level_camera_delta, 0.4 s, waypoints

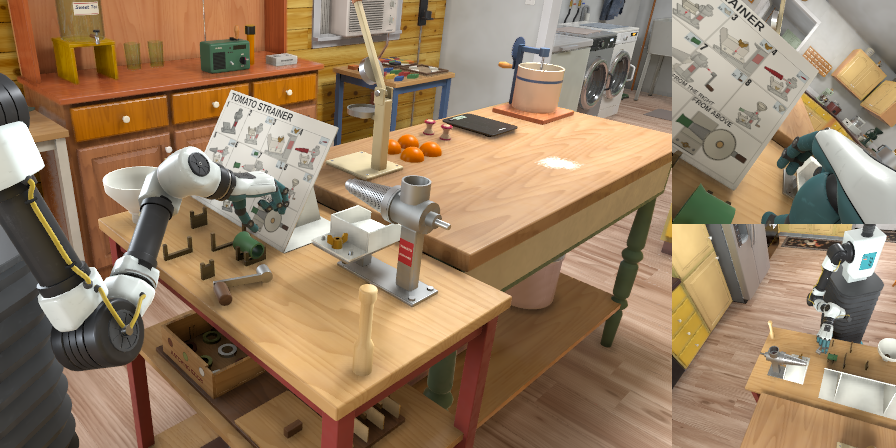R -118 505 1074, 31 92 26, 69 -40 61, 50, tips 15 14 124, 23 79 125, 7 79 125, -10 41 66, -21 39 60. Base. Camera 620, 2 43 90, 100 -4 0

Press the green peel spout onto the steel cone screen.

R466527519483496520501t500500500i500500500m500500501r500500500l500500499
